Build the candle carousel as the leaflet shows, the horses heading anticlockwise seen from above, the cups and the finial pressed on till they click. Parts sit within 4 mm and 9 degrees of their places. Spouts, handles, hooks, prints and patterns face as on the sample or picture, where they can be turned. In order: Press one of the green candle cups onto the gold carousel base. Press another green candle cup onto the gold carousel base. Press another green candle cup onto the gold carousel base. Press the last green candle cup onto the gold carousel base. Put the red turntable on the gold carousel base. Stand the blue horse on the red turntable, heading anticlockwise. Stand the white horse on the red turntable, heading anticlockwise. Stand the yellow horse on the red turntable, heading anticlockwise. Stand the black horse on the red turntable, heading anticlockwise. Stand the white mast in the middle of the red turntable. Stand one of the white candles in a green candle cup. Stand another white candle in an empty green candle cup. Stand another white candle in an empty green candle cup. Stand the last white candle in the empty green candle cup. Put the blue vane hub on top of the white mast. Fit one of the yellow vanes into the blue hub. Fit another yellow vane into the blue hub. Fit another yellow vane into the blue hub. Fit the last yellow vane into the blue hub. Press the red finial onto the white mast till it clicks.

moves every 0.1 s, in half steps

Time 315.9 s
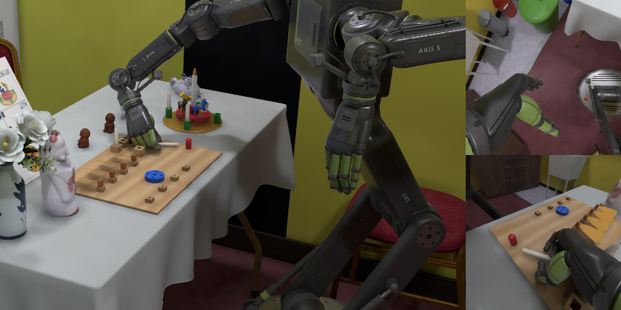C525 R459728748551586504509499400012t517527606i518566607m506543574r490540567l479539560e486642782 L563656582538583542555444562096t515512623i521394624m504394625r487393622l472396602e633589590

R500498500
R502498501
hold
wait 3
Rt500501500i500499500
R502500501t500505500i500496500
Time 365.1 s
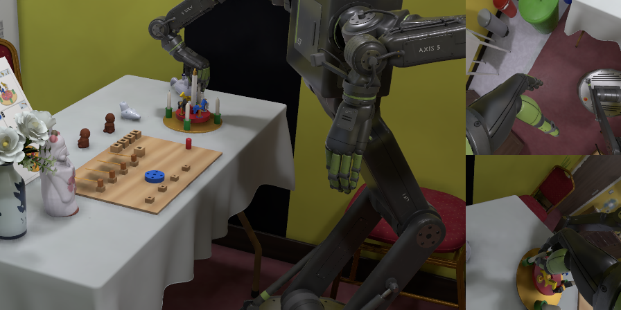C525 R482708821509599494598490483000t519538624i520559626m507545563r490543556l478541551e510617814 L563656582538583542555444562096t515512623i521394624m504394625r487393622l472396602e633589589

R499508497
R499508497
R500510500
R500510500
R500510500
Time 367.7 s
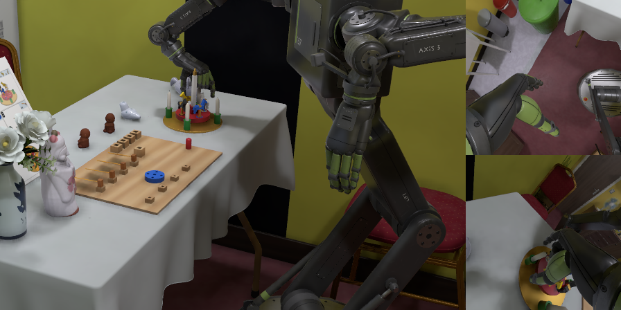C525 R482712821509599494598490483053t516500625i516594626m507543573r490541563l479539556e507619813 L563656582538583542555444562096t515512623i521394624m504394625r487393622l472396602e633589589

Rt499499500r500500502
Rm500500501r500500502
Rr500500502l501500502
R500496500r500499501
R500492500r500499501
R501486498
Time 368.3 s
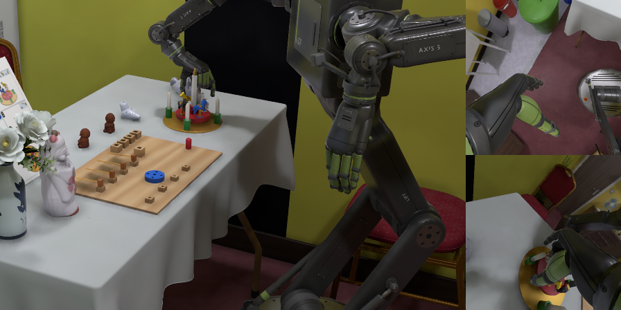C525 R482711821509599494598490483054t515499625i515594625m506543574r490540566l479539559e508619813 L563656582538583542555444562096t515512623i521394624m504394625r487393622l472396602e633589589

R501474498
R500462500
R499450497
R499440496501498498500
R499426489500494500500
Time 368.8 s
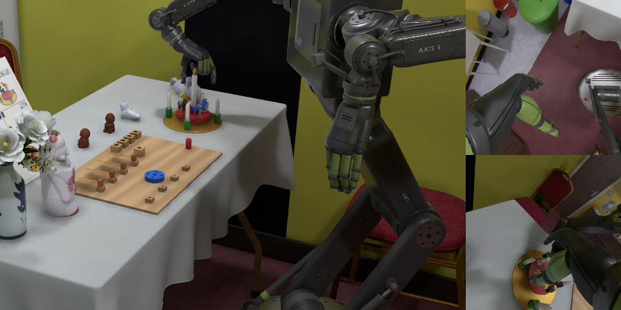C525 R482698820509599495598490484054t515499625i515594625m506543574r490540566l479539559e513615816 L563656582538583541555444562096t515512623i521394624m504394625r487393622l472396602e633589589

R496420482500492500500
R494430468502492501500
R491450451502490501500
R488470430500484500500
R488488411500480500500
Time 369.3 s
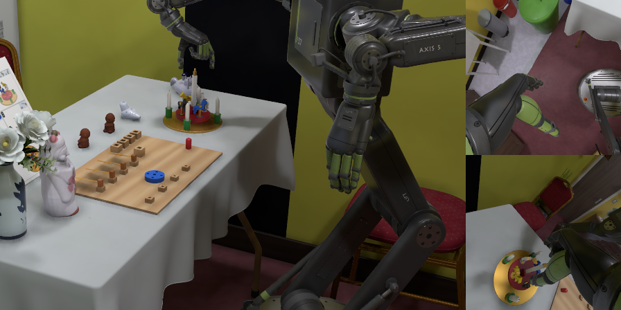C525 R480684808508600496600492495054t515499625i515594625m506543574r490540566l479539559e518612819 L563656582538583541555444562096t515512623i521394624m504394625r487393622l472396602e633589589

R489502397500476500500
R491510389499474502500e454494480
R492514387499472502500e444494472
R492516387501472504500e436496465
R491518389499472504500e433498456
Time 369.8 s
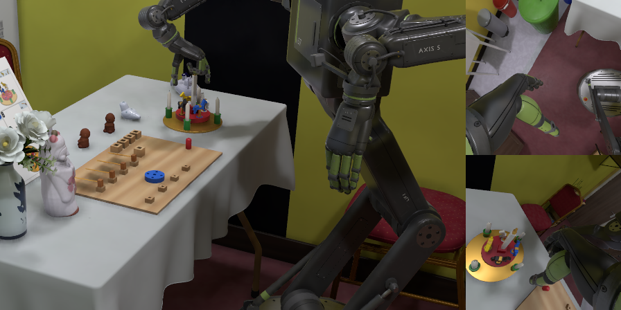C525 R478687781507600499598493518054t515499625i515594625m506543574r490540566l479539560e505611812 L563656582538583542555444562096t515512623i521394624m504394625r487393622l472396602e633589589

R492518387499472502500
R491520389499472502500
R491520389499472504500
R491520391499472504500
R489522391497472503500
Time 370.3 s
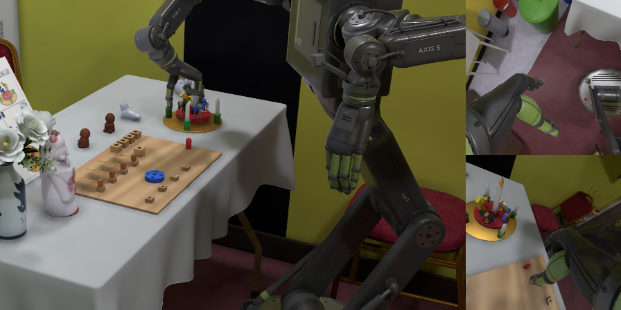C525 R476694748504600501589496546054t515499625i515594625m506543574r490540566l479539559e486613794 L563656582538583542555444562096t515512623i521394624m504394625r487393622l472396602e633589589

R485524394497474501500e440516404
R482524392499472504500e446514397
R479526394499472504500e454518392
R476526397499472504500e466522394
R472528397497474503500e475524388
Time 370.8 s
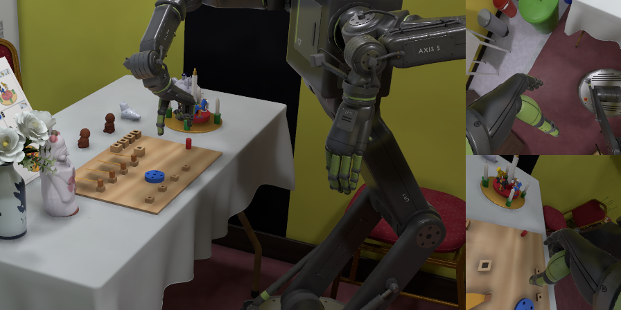C525 R471701719502600501574498567054t515499625i515594625m506543574r490540566l479539560e473619765 L563656582538583542555444562096t515512623i521394624m504394625r487393622l472396602e633589590

R468532401497478501500
R465538410499484502500
R464540418499488504500
R468542438
R476540458497496501500
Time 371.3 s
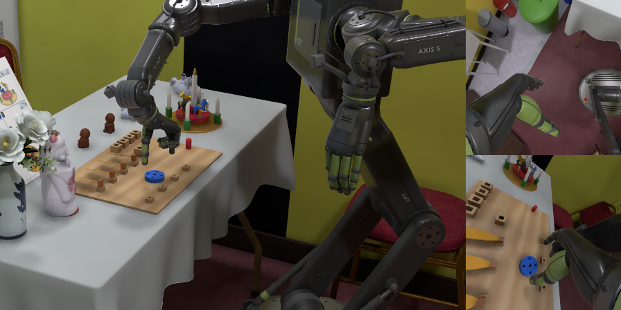C525 R462712697501600500566499575054t515499625i515594625m506543574r490540566l479539560e472628737 L563657582538583542555444562096t515512623i521394624m504394625r487393622l472396602e633589589

R486534480
R494524492
R498512499
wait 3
R501498503
hold
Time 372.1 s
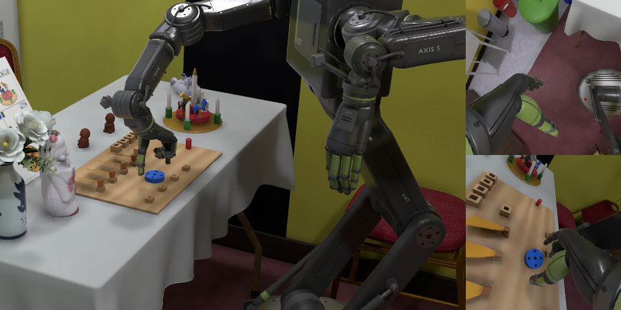C525 R461717694501600500566500576054t515499625i515594625m506543574r490540566l479539560e474632731 L563657582538583542555444562096t515512623i521394624m504394625r487393622l472396602e633589590

R502498505
hold
hold
hold
R501508504t500503500i499493501
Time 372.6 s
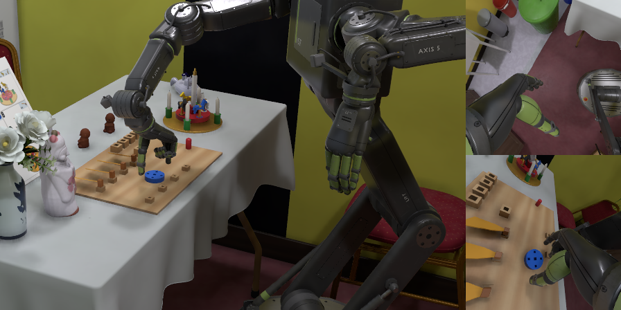C525 R461717695501600499566500576054t515499625i515593625m506543574r490540566l479539559e474632732 L563657582538583542555444562096t515512623i521394624m504394625r487393622l472396602e633589589

R502520507
R502528507501500498500t500503500i500494500
R502528505t500503500
R501520503t500503500i500497500
R501510503t500503500i500495500
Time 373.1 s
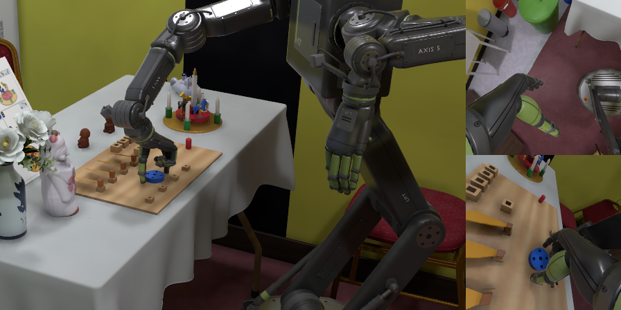C525 R461723696502600500566499575045t515505625i515585626m506543574r490540566l479539560e476636730 L563657582538583542555444562096t515512623i521394624m504394625r487393622l472396602e633589589

R501502503t500503500
R501500503t500503500i500496500
Rt500503500i500495500
Rt500503500i500495500
Rt500503500i500495500
Rt500503500i500495500
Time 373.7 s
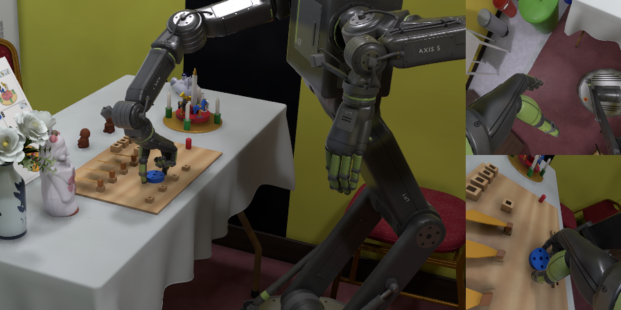C525 R461724696501600500566499575037t515508625i515577626m506543574r490540566l479539560e476637730 L563657582538583542555444562096t515512623i521394624m504394625r487393622l472396602e633589589

Rt500503500i500495500
Rt500504500i500494500
Rt500499500i500498500
Rt501506500i501493499m500500499r500500499l500500499
Rt501513499i502486497m500500497r500500497l500500497
Rt501519498i502482496
Ri502484496m500500497r500500497l501500497
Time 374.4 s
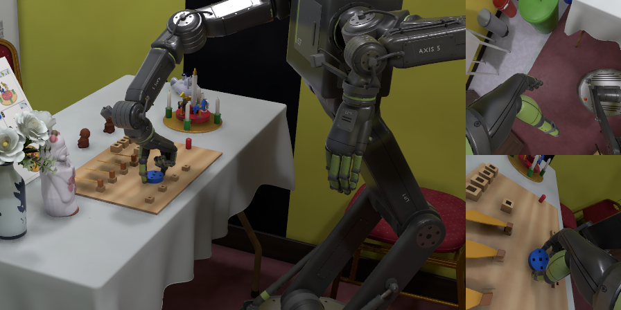C525 R461723696501600500566499575032t515511625i515572625m506543572r490540564l479539557e476637730 L563657582538583542555444562096t515512623i521394624m504394625r487393622l472396602e633589589

Rt501520498i502482496m500500497r500500497
Rm500500497r500500497l501501498
Rt501522497i502480495m500500497r500500497l500500498
R501498503t502527495i503475493m500500497r500500497l500500498
R501494503t502528495i504474492m500500497l500500498
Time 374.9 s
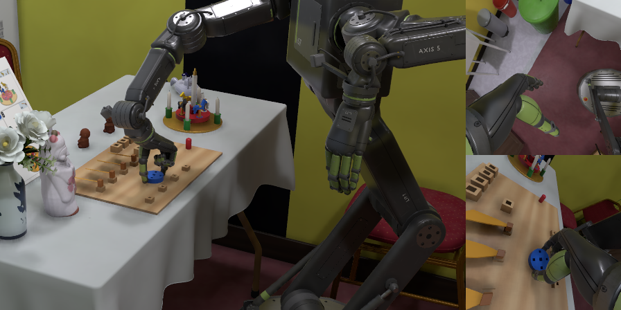C525 R461723696501600500566499575031t515512625i515572625m507543567r490540559l479540554e476637730 L563657582538583542555444562096t515512623i521394624m504394625r487393622l472396602e633589589

R501490503i504474492m500500497r500501498l500501498
R500484500
R500478500m500501498l500501499
R502472501r499501499l500501499
R501466503
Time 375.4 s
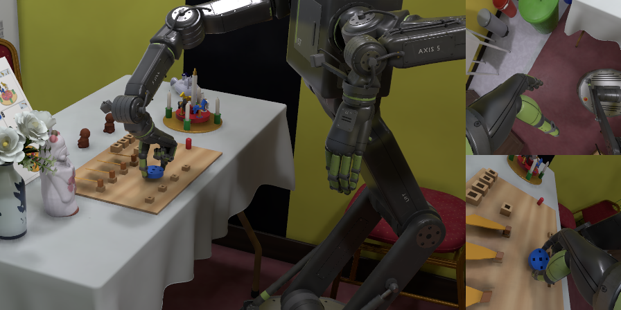C525 R461719696501600500566499576031t515512625i515572625m507544563r490541557l478541551e474634731 L563657582538583542555444562096t515512623i521394624m504394625r487393622l472396602e633589589

R501458503
R505456510r500502499
R509456518
R514454534500496500500
R521450551500492500500
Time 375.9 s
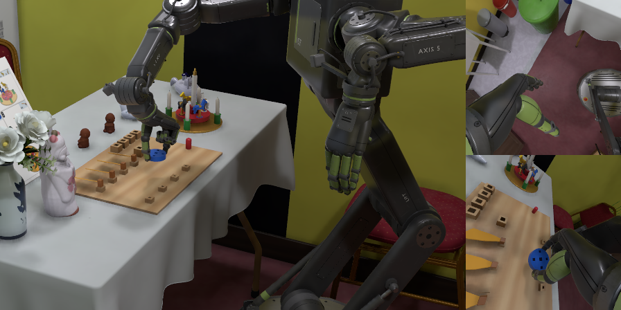C525 R462708699501600500565499576031t515512625i515572625m507544563r490543556l478541551e471626739 L563657582538583542555444562096t515512623i521394624m504394625r487393622l472396602e633589589

R528450573500486500500
R531452589500480500500
R530454597502476501500
R527458600502474501500
R520462602501472498500e520458589
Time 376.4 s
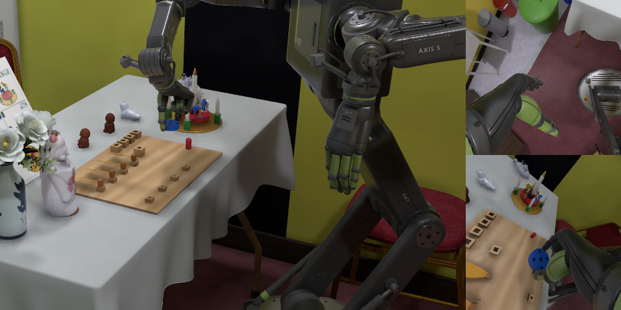C525 R469695723500600500549500587031t515512625i515572625m507544563r490543556l478541551e472614764 L563657582538583542555444562096t515512623i521394624m504394625r487393622l472396602e633589589

R515466606501472498500e530458593
R508470608502474501500
R503472609502474501500
R501472610502472501500
R501474610503472499500
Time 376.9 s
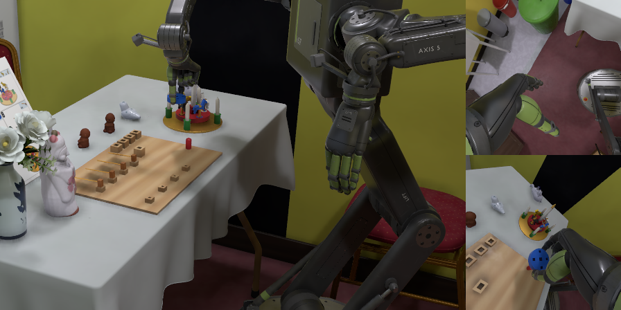C525 R471687751499600500525500597031t515512625i515572625m507544563r490543556l478541551e483606790 L563657582538583542555444562096t515512623i521394624m504394625r487393622l472396602e633588589

R505472609503472499500
R509472609500472500500
R516472607499474502500
R522474604502474501500
R528474603502478501500
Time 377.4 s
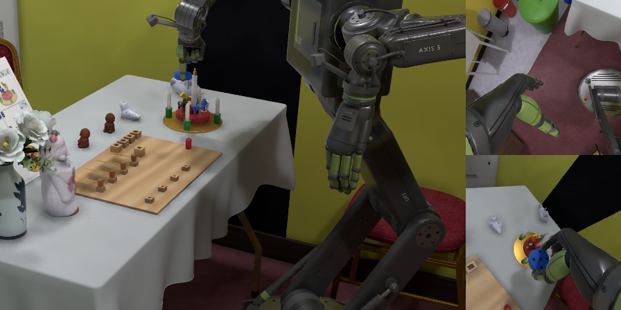C525 R473680781499600500499500600031t515512625i515572625m507544563r490543556l478541551e511607815 L563656582538583542555444562096t515512623i521394624m504394625r487393622l472396602e633588589

R533474602502484501500
R537478597502490501500e639546539
R536484588
R530492574503498499500
R522500554
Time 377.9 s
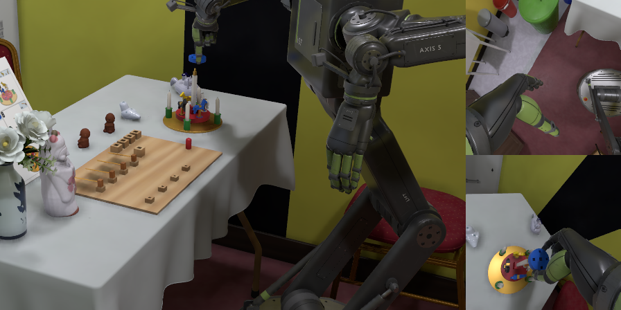C525 R482675805499600500491500600031t515512625i515572625m507544563r490543556l478541551e546617825 L563656582538583542555444562096t515512623i521394624m504394625r487393622l472396602e633589589

R514510534
R505514516
R500512506
hold
hold
